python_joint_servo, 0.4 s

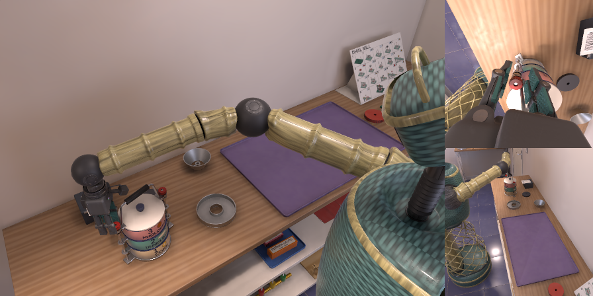R joints 102 -18 77 57 -70 -83 20, 717 421 210, -1 0 -100, 79 -61 0, 37. Torso joints 728. Base. Camera -46 583 1087, 59 -49 -65, -65 -76 -3
arm.servo_j([1.789, -0.321, 1.340, 0.991, -1.225, -1.446, 0.352])
arm.gripper.move(0.037)
torso.move(0.728)
base.move(0.000, 0.000, 0.000)

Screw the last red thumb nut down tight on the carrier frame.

arm.servo_j([1.754, -0.310, 1.404, 1.028, -1.300, -1.478, -0.436])
